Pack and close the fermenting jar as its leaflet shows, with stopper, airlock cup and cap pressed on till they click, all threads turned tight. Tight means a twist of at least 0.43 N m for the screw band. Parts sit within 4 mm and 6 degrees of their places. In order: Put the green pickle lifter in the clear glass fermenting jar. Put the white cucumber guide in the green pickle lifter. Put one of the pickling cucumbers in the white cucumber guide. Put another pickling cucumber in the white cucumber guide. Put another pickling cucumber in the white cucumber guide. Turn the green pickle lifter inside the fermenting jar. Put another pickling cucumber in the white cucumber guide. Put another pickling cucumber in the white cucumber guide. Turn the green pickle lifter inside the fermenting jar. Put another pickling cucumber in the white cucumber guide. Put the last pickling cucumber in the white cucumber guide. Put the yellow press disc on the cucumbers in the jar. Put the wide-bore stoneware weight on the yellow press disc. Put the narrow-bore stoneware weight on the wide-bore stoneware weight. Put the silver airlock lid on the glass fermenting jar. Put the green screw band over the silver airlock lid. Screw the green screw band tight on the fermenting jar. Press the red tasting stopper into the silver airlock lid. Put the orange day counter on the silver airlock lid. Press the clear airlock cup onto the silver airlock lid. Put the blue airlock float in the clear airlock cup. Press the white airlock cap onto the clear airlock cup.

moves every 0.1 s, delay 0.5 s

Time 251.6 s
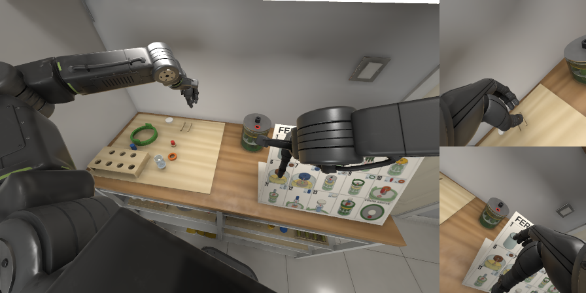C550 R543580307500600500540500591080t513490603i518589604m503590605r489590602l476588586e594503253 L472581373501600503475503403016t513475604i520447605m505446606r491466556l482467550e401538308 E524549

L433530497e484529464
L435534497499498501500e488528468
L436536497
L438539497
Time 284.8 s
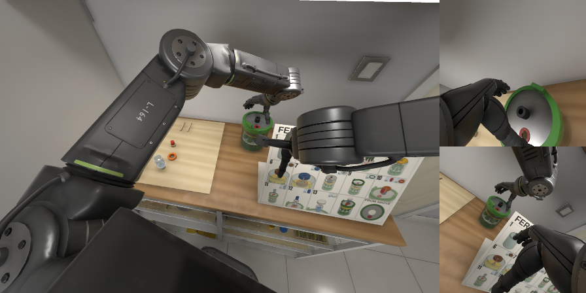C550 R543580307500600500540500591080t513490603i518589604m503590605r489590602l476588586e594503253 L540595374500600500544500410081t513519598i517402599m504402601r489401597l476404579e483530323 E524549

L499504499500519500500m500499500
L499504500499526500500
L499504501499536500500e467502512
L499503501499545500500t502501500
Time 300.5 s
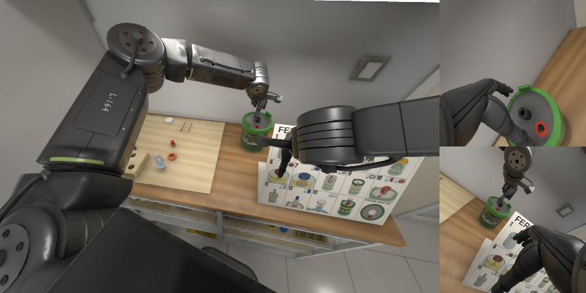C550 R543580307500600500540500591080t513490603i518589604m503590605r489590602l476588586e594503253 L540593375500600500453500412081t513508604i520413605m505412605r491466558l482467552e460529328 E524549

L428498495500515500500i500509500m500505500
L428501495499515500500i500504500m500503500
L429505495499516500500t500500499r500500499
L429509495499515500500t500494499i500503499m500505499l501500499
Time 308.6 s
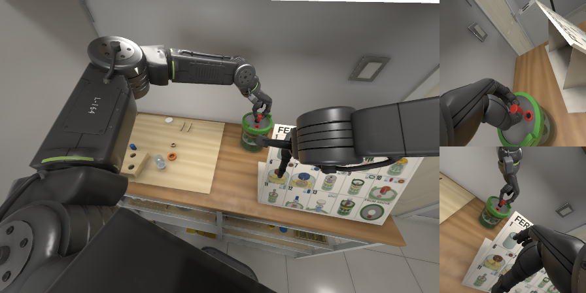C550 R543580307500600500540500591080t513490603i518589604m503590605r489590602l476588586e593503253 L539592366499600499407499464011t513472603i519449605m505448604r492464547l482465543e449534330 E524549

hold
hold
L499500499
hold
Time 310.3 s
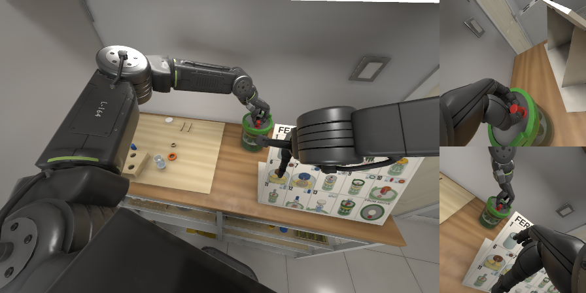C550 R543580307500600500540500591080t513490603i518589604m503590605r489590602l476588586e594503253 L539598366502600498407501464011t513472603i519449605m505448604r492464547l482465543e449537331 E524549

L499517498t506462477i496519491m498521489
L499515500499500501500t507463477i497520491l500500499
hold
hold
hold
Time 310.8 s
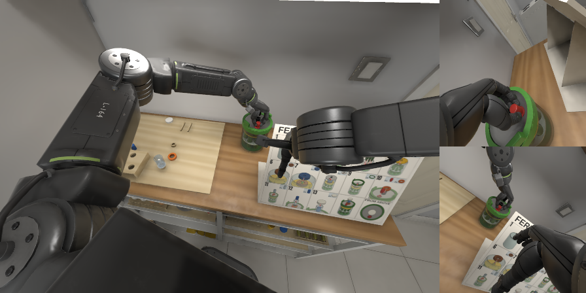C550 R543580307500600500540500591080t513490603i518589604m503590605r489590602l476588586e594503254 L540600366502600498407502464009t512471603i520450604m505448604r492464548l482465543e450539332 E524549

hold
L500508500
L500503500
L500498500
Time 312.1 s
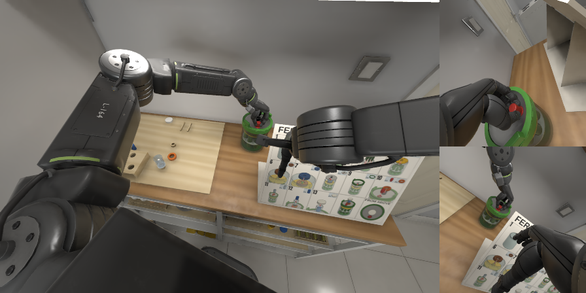C550 R543580307500600500540500591080t513490603i518589604m503590605r489590602l476588586e594503253 L539600366502600497407500464007t512469603i522451605m503448605r491464547l481465543e449539331 E524549

L500482498m498499500e502493499
L500482498t500501500i500499500m499499500e501491498
Lt500501500i500498500m499497500
Lt500508501i499493500m500493500r500500501l500501503
Lm501496500r500502505
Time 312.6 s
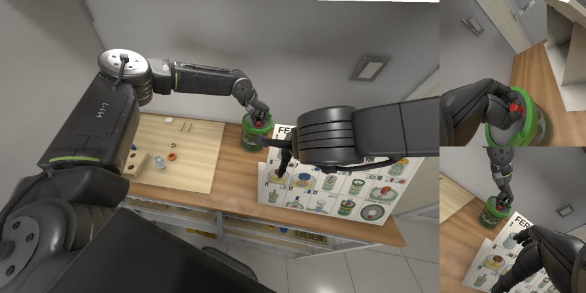C550 R543580307500600500540500591080t513490603i518589604m503590605r489590602l476588586e594503253 L539600366502600497407501464009t513470603i523450605m506447606r491464547l481465543e449539331 E524549

Li498495500r500501504l501502505
Lt500503501l501500503
L498498498t500503501i499498501m501498500r500500502
L488495497t501508500i500492500m500493499l500500501
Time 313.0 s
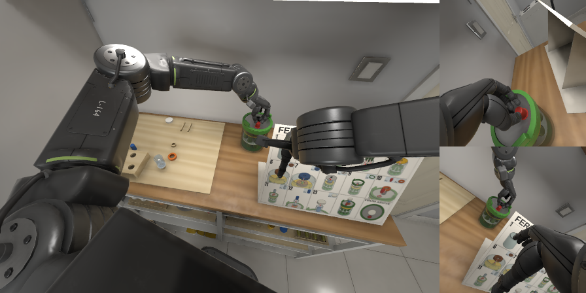C550 R543580307500600500540500591080t513490603i518589604m503590605r489590602l476588586e594503253 L539595366502600498407501464012t512471603i522448605m504446606r491464547l481465543e449537331 E524549

L476490495t501513500i500487500m500487499l500500501
L459484493t500517500i500484500m500484500r500500502l500500501
L446479491t500513500l500500501
L436479489e440494483
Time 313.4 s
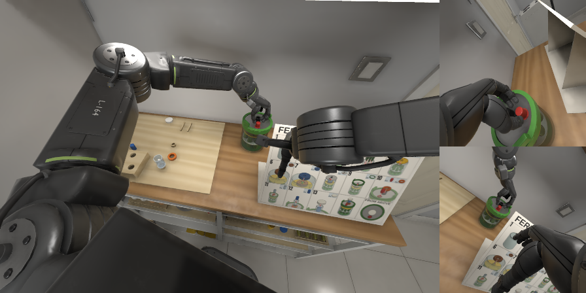C550 R543580307500600500540500591080t513490603i518589604m503590605r489590602l476588586e594503253 L539595366502600497407501464025t512479604i520442605m505442606r491465551l482466547e449536330 E524549

L431482488500500501500r500500501
L428488488500500501500r500500501l501500501
L427494488
L427502488500500501500
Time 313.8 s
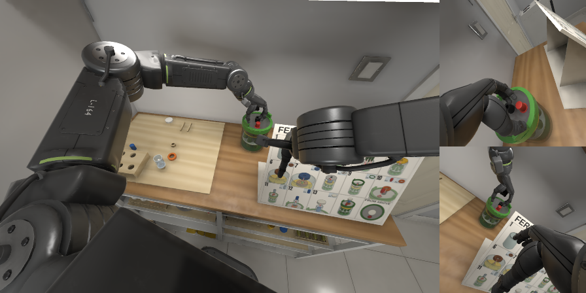C550 R543580307500600500540500591080t513490603i518589604m503590605r489590602l476588586e594503253 L531592365502600498407501464053t512493605i520427606m505427605r491466553l481466548e439535329 E524549

L428507487l500501501e443519466
L428514487
L430519487500500501500
L432525488
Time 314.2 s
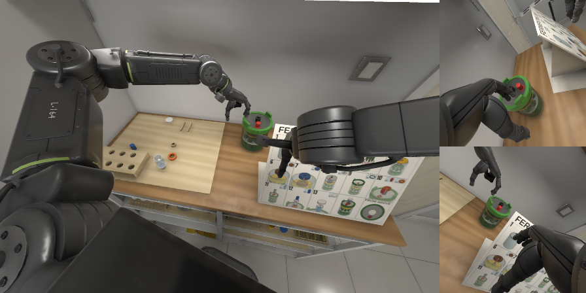C550 R543580307500600500540500591080t513490603i518589604m503590605r489590602l476588586e594503253 L511587362502600499407501464062t513498604i520424606m505424606r491466555l482467549e419535322 E524549

L434531488
L436536489
L439541489500500502500
L442544490
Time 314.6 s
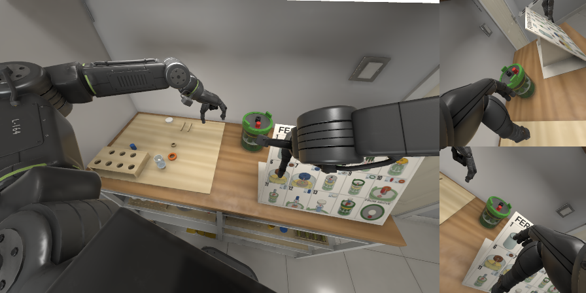C550 R543580307500600500540500591080t513490603i518589604m503590605r489590602l476588586e594503253 L489589359502600499407501464062t513498604i520424606m505424606r491466555l482467550e402542310 E524549

L445547490
L449549491
L455550492
L468546493
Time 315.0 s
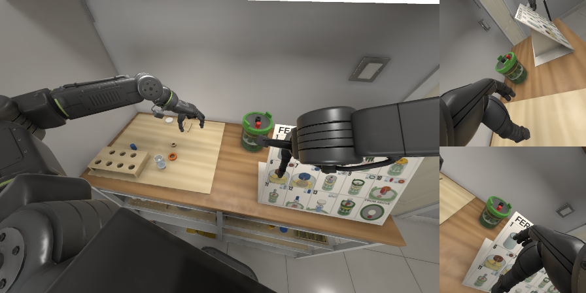C550 R543580307500600500540500591080t513490603i518589604m503590605r489590602l476588586e594503253 L471598356502600499407501464062t513498604i520424606m505424606r491466555l482467550e393549301 E524549

L481539495
L491526497
L497514498
hold
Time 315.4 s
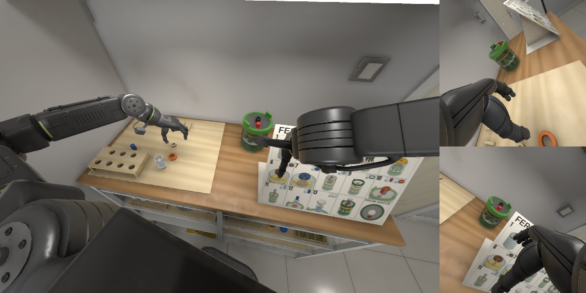C550 R543580308500600500540500591080t513490603i518589604m503590605r489590602l476588586e594503253 L454612353501600500407500464062t513498604i520424606m505424606r491466555l482467550e386556290 E524549

hold
hold
hold
hold
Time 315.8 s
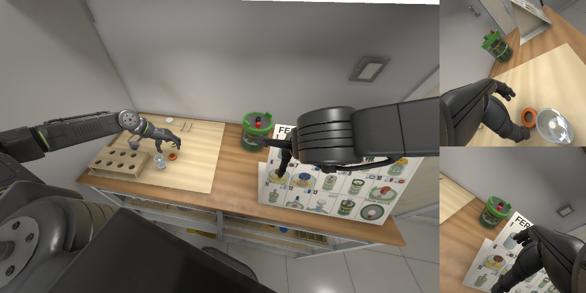C550 R543581308500600500540500591080t513490603i518589604m503590605r489590602l476588586e595503253 L446625352500600499407500464062t513498604i520424606m505424606r491466555l482467550e385557287 E524549

hold
L502499499
hold
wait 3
L501510499t500495500i500504500m500505500
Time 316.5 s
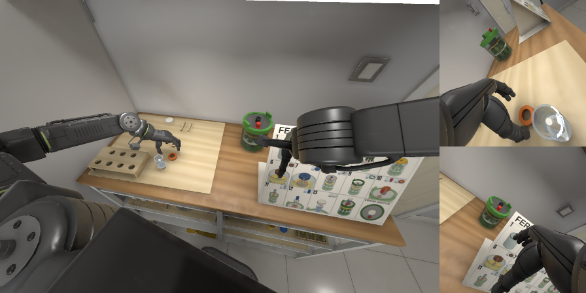C550 R543581308500600500540500591080t513490603i518589604m503590605r489590602l476588586e594503253 L445626352500600500407500464062t513498604i520424606m505424606r491466555l482467550e385557287 E524549

L501521499
L501529499t500495500
L501529499t500495500i500504500m500505500
L501521499501500500500t500495500i500504500m500505500
Lt500495500i500504500m500505500
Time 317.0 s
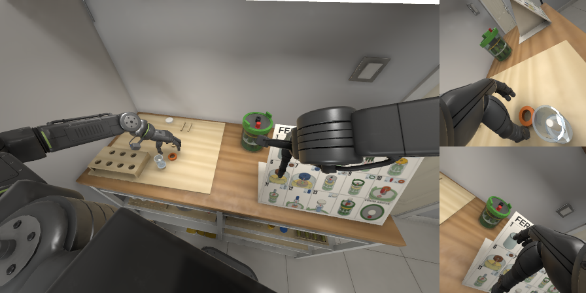C550 R543581308500600500540500591080t513490603i518589604m503590605r489590602l476588586e594503253 L446626352500600500407500464062t513498604i520424606m505424606r491466555l482467550e385557288 E524549

L500504498t500495500i500505500m500505500
Lt500496500i500505500m500506500
Lt500496500i500505500m500506500
Lt500496500i500506500m500506500
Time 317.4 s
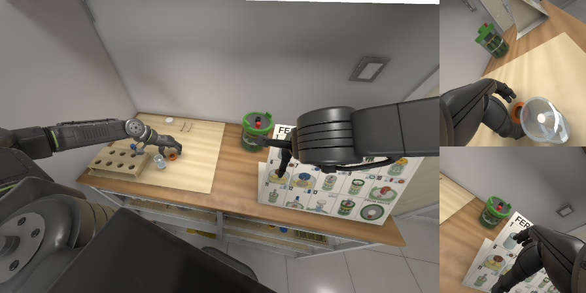C550 R543581308500600500540500591080t513490603i518589604m503590605r489590602l476588586e594503253 L446635352500600499407500464048t513491604i520430606m505431606r491466555l482467550e387557292 E524549

Lt500496500i500506500m500506500
L501499499t500501500i500506500m500501500
Lt500496500i500502500m500502499
Lt500488498i499504499m500505498r500500499l501500498
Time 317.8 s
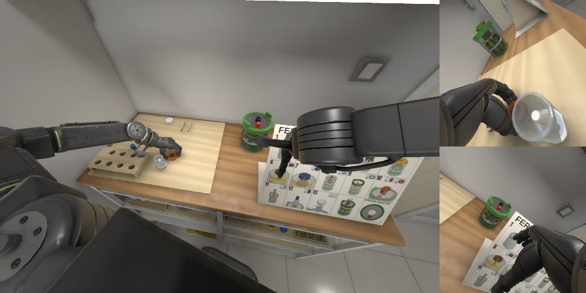C550 R543580307500600500540500591080t513490603i518589604m503590605r489590602l476588586e594503253 L446637352500600500407500464037t513486604i520435606m505438606r491466555l482467550e387557292 E524549

Lt501481496i499506498m500508497r500500498
Lt501486497i499505498m500506498
Lt501486497i499507498m500508497r500500498l501500498
Lr500500498
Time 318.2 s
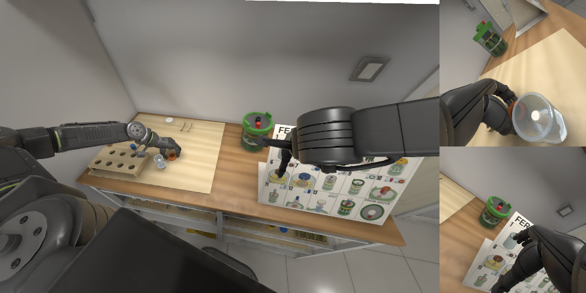C550 R543581308500600500540500591080t513490603i518589604m503590605r489590602l476588586e594503253 L446637352500600500407500464034t513487605i520440606m505440606r491466555l482467550e387557292 E524549

Lt501485498i499508499r500500498l501500498
Lt501485497m500508498r500500498l500500498
Lt501484497r500500498
Lr500500498l500500498
L500497499m500509497r500499498
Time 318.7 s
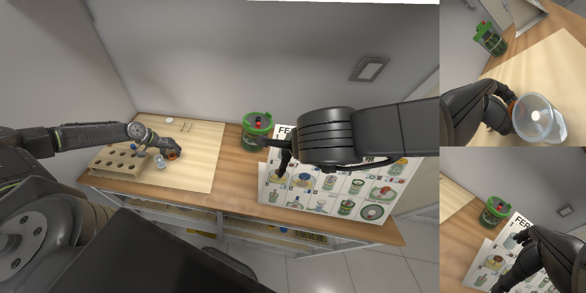C550 R543581308500600500540500591080t513490603i518589604m503590605r489590602l476588586e594503253 L446637352500600500407500464032t513484604i520440605m505440605r491466553l483467548e387557292 E524549

L500486499
L502472499r500499498l500499499
L512457501t501483496
L524448504i499508498r500499498l500499499
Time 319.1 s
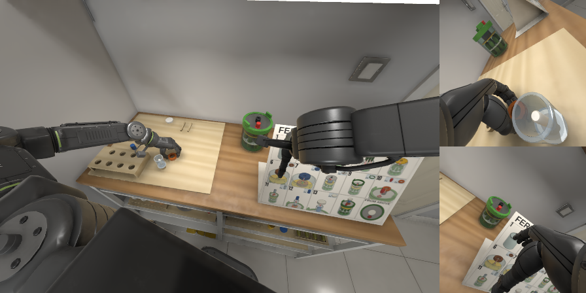C550 R543581308500600500540500591080t513490603i518589604m503590605r489590602l476588586e594503253 L446637352500600500407500464032t513485605i520440605m505440605r491466551l482467546e387557292 E524549

L538445508t501481496i499509498m499510497l500499499
L549447511t501480496
L557450512r500499499l500499499
L561454513m500510497
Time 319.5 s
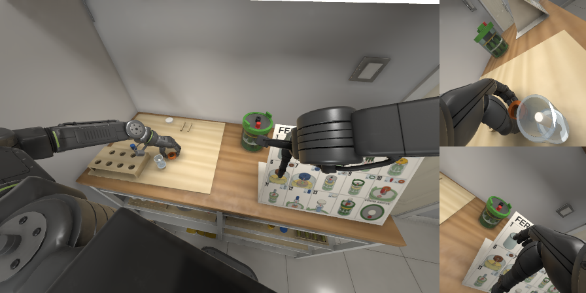C550 R543581307500600500540500591080t513490603i518589604m503590605r489590602l476588586e594503253 L446632352500600500407500464032t513485605i520440605m505441605r492465549l482467544e386557290 E524549

L564458513
L566461514
L569466514
L571471514
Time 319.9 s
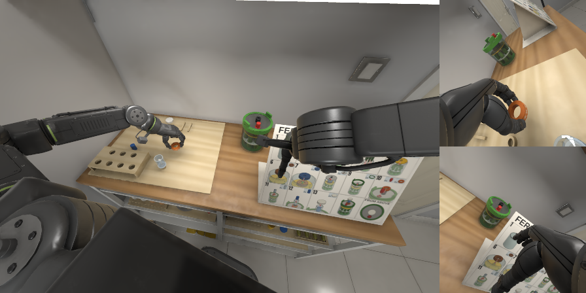C550 R543580308500600500540500591080t513490603i518589604m503590605r489590602l476588586e594503254 L457616355500600500407500464031t513484605i520440605m504440605r492464547l482466543e389554295 E524549

L573476515
L574479515
L574480515
L574479515
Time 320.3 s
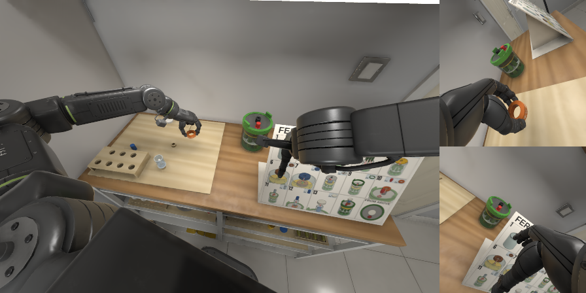C550 R543581307500600500540500591080t513490603i518589604m503590605r489590602l476588586e594503253 L476604360500600500407500464031t513484605i520440605m505440606r492464547l482465543e399549308 E524549

L573478515e566485527
L573476515e569487523
L573474515e572487518
L570475515e571491513
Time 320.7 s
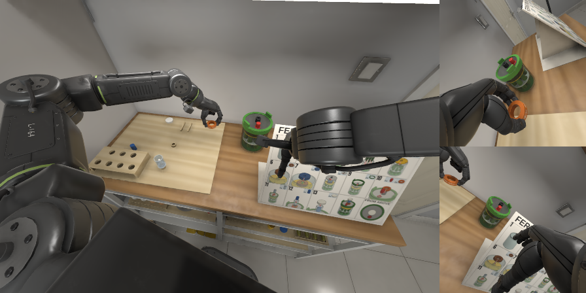C550 R543581307500600500540500591080t513490603i518589604m503590605r489590602l476588586e594503253 L498596365499600499407499464031t513484605i520440605m505440606r492464547l482465543e415544321 E524549

L562486513e565498509
L550500510501500499500e553503505
L532515506
L517522503
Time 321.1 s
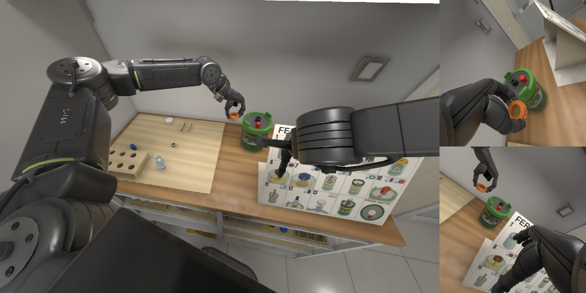C550 R543580307500600500540500591080t513490603i518589604m503590605r489590602l476588586e594503253 L518590369500600499407499464031t513484605i520440605m505440606r492464547l482465543e430540327 E524549

L505520501
L501512500
hold
hold
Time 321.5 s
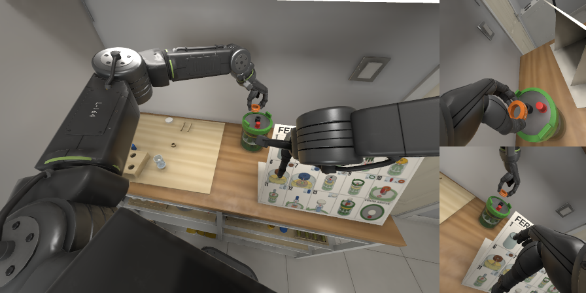C550 R543580307500600500540500591080t513490603i518589604m503590605r489590602l476588586e593503253 L537585374500600499407499464031t513484605i520440605m505440606r492464547l482465543e450538331 E524549

hold
hold
hold
hold
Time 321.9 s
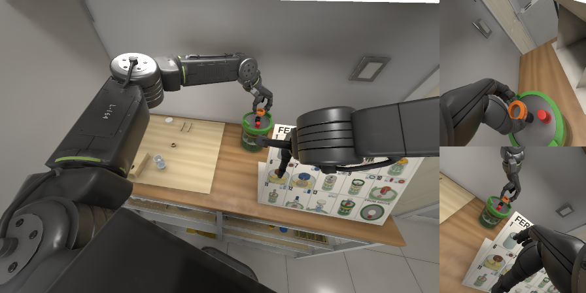C550 R543580307500600500540500591080t513490603i518589604m503590605r489590602l476588586e594503253 L542591375500600500407500464031t513484605i520440605m505440606r492464547l482465543e455541331 E524549

L498500499
hold
hold
L499499498
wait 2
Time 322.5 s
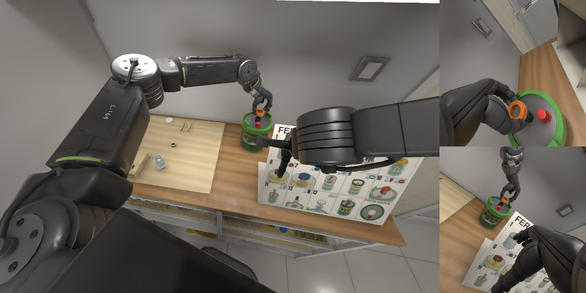C550 R543580307500600500540500591080t513490603i518589604m503590605r489590602l476588586e594503253 L542591375500600500407500464031t513484605i520440605m505440606r492464547l482465543e455541332 E524549

hold
L500502498499500501500
L500505497498500501500
L501509497
L500511498499500501500
L500512498
L499511499t500481495
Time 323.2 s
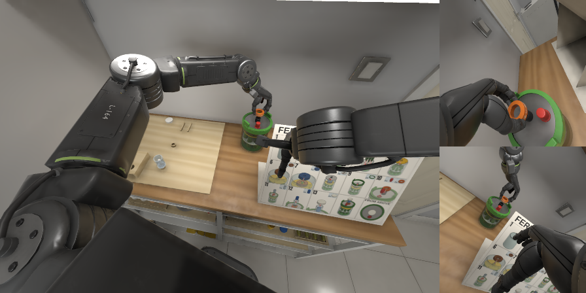C550 R543580307500600500540500591080t513490603i518589604m503590605r489590602l476588586e594503253 L541591375500600500407500464031t513484605i520440605m505440606r492464547l482465543e454541332 E524549

L500508498
hold
L500502498
hold
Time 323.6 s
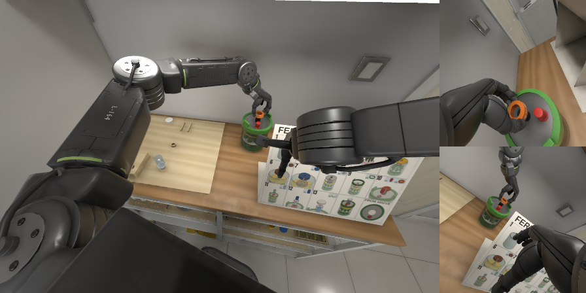C550 R543580307500600500540500591080t513490603i518589604m503590605r489590602l476588586e594503253 L541594375499600498407499464031t513484605i520440605m505440606r492464547l482465543e455543332 E524549

hold
L500498499
L499496499
L499495499
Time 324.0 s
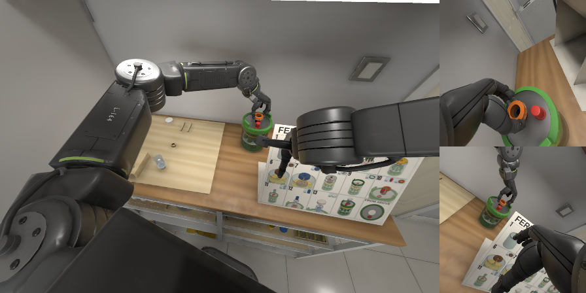C550 R543580307500600500540500591080t513490603i518589604m503590605r489590602l476588586e594503253 L541596375499600498407499464031t512484604i520440605m505440606r492464547l482465543e455544332 E524549

hold
hold
hold
hold
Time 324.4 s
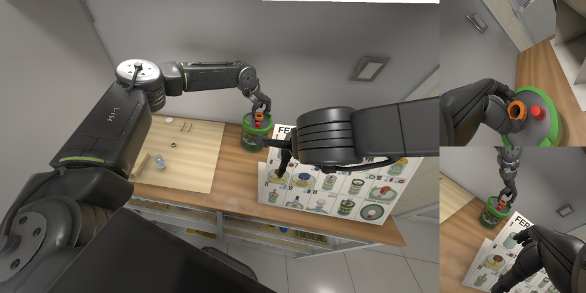C550 R543580307500600500540500591080t513490603i518589604m503590605r489590602l476588586e594503253 L541596375499600498407499464031t512484604i520441605m505441605r492464547l482465543e455544332 E524549

hold
L500500498501500499500
L501501498502500499500
L500503498
